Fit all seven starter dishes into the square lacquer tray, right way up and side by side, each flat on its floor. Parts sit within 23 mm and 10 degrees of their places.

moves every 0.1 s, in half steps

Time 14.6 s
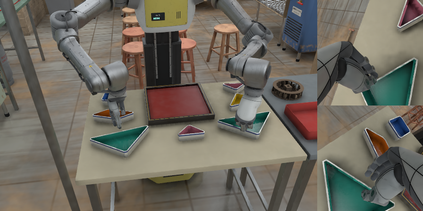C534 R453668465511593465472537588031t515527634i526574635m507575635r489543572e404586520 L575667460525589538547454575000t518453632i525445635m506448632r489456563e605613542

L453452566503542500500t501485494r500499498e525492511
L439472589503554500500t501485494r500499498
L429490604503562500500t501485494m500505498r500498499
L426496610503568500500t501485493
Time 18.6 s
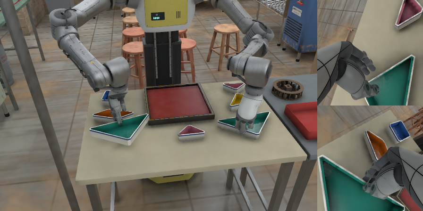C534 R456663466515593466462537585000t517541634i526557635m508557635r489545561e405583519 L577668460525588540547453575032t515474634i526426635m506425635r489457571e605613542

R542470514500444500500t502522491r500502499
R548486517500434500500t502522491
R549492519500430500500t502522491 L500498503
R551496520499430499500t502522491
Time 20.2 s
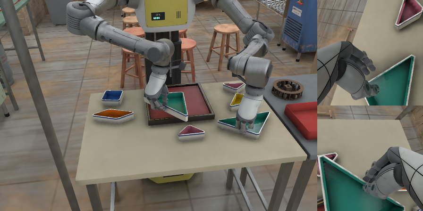C534 R500660482524593529441537429000t517541634i525557635m508557635r489547560e425576511 L577668460525588540547453575032t515474634i526426635m506425635r489457571e605613542

R556496520500430500500t502522491
R558496522501430499500t502522491
R555498519500432497500t502522491
R548502517500440497500t502522491
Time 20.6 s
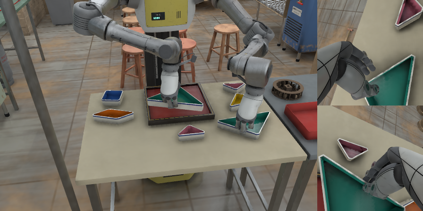C534 R512660486506593537483537409000t517541634i525557636m508557635r489547560e431576510 L577668460525588540547453575032t515474634i526426635m506425635r489457571e605613542

R541506516501450499500t502522491
R527506513501464499500t502522491
R514504509500480500500t502522491
R504500504499492499500t502522491
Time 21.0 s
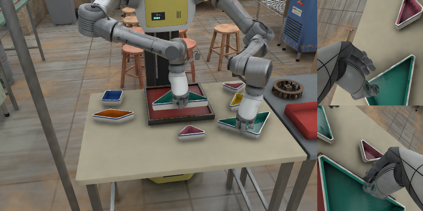C534 R518662488496593537509537408000t517541634i525557636m508557635r489547560e435578509 L577668460525588540547453575032t515474634i526426635m506425635r489457571e605613542

Rt502522491
R499496501501500499500t502522491
Rt502522491
Rt502522491
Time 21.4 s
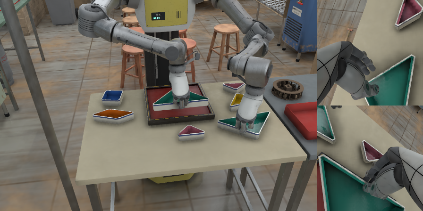C534 R518662488496593537511537408000t517541634i525557636m508557635r489547560e435578509 L577668460525588540547453575032t515474634i526426635m506425635r489457571e605613542

Rt502522491
Rt502522491
R499494504t502522491 L497496503
R497494506501500501500t502522491
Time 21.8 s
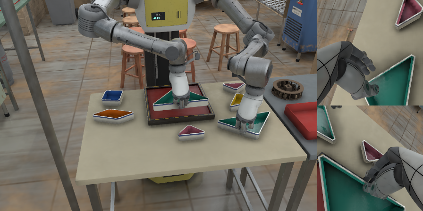C534 R518662488496593537510537408000t517541634i525557636m508557635r489547560e435578509 L577668460525588540547453575032t515474634i526426635m506425635r489457571e605613542

Rt502522491
Rt502522491
Rt502522491i498490496
Rt501522491
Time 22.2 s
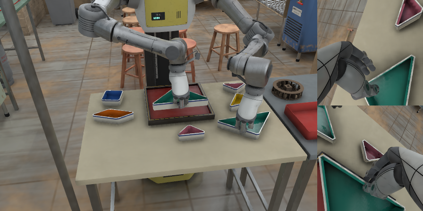C534 R518661489495593537510537408000t517541634i525557636m508557635r489547560e435578509 L577668460525588540547453575032t515474634i526426635m506425635r489457571e605613542

Rt501522491
R499498504t501522491
R500504506499502501500t501522491
R500512506t501522491
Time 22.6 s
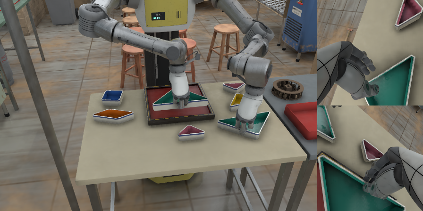C534 R518662489495593536509537407000t517541634i525557636m508557635r489547560e435578509 L577668460525588540547453575032t515474634i526426635m506425635r489457571e605613542

R500520506499502501500t501522491
R499526504t501522491
R499528504t501522491
R500528503t501522491m498490496
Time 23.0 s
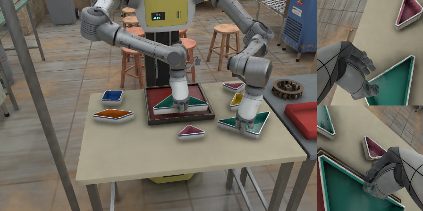C534 R518669490495593536509536407000t517541634i525557636m508557635r489547560e437581509 L577668460525588540547453575032t515474634i526426635m506425635r489457571e605613542

R500524500t501522491
R499516499t501522491
R499506496t501523491m499491495
R499500493t501523491
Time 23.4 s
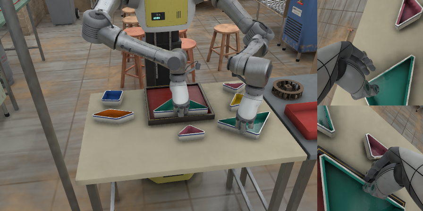C534 R518672489495593536509536407000t517541634i525557636m507557635r489547560e438584510 L577668460525588540547453575032t515474634i526426635m506425635r489457571e605613542

R500498494t501523491
R500500497t501522491
R500502500t501522491
R499500501t501522491
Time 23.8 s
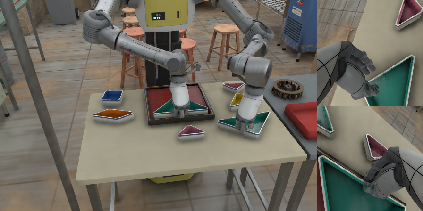C534 R518673488495593536509536407000t517541634i525557635m507557635r489547560e438584510 L577668460525588540547453575032t515474634i526426635m506425635r489457571e605613542

Rt501522491i498491496m499491496
Rt501522491 L497498503
Rt501522491
R499498501t500512496i499495498m500496498 L499500504t501496500i500502501m500504500
R499498501499500499500t500501500i499500500m500500499 L500504503t501494500i500504501m500505500
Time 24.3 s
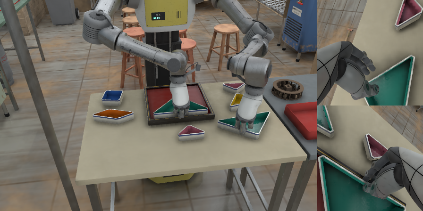C534 R518673488495593536509536407000t517541634i526557635m507557635r489547560e438584510 L577668460525588540547453575031t515473634i526426635m506426635r489457571e605613542

Rt500499500i500501500m500501500 L499512501i500505500m500505500
R499498501500500500500 L497524503t501495500i500507500m500505500
R499494501t500500499i500501500m500501500 L497532503t501495500i500507500m500505500
R500488503i500502500m500502500 L500534503i500506500m500505500
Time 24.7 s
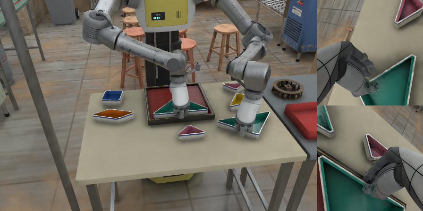C534 R518673488495593536509536407004t516538635i526558635m507558635r489547560e438584510 L577673460525588540547453575017t516466634i526433636m506433636r489457571e603615542

R499470501t499497499i500505500m500505500 L500530503t501496500i500507500m500505500
R497444500t499492499i500510500m500509500r500498505 L500522503t501496500i500507500m500505500
R490426490497500500500t498489500i500512500m500512500 L499512501t501496500i500507500m500505500
R479420476493500499500t498489500i500512500m500512500r500499506 L497504503t501496500i499506499m500506500
